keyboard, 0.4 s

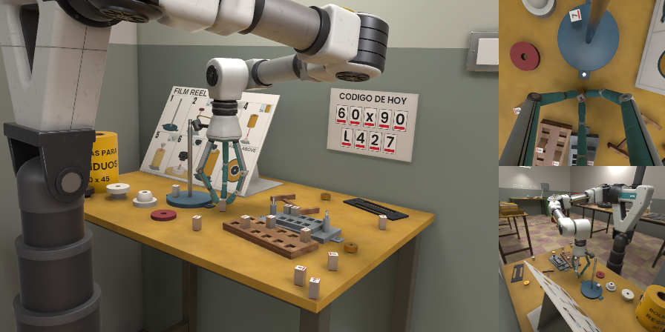R -53 331 1073, 0 100 0, 88 0 47, 18, tips 0 -16 199, 14 8 199, -13 8 199. Base. Camera 1162, 1 23 97, 100 -3 0

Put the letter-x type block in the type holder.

> f1 x6 thumb 0 -1 0 index -1 -1 0 middle 1 -1 -1
